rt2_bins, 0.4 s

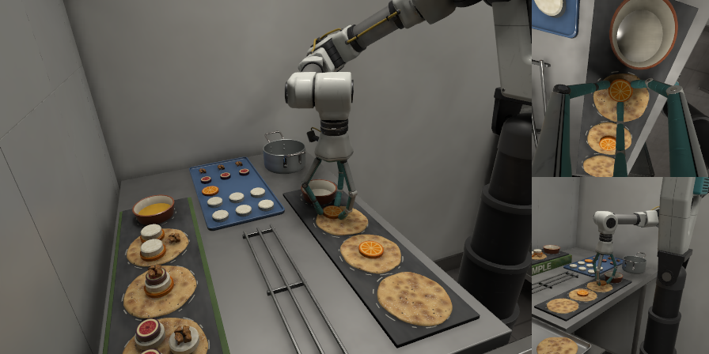R 369 -181 28, 0 0 -100, -94 34 0, 45, tips 0 -29 199, 25 15 199, -25 14 199. Base. Camera 757 447 499, -30 -84 -45, -93 37 -7

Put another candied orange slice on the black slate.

0 128 128 131 128 128 128 186 128 125 128 133 131 129 124 130 129 128 128 128
